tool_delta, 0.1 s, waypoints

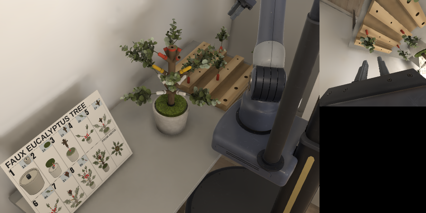R 335 928 1537, -58 81 -13, 18 -4 -98, 30. Base. Camera 1173, 0 71 71, 100 1 0

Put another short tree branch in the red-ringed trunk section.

R564502483511493497500 B500499500
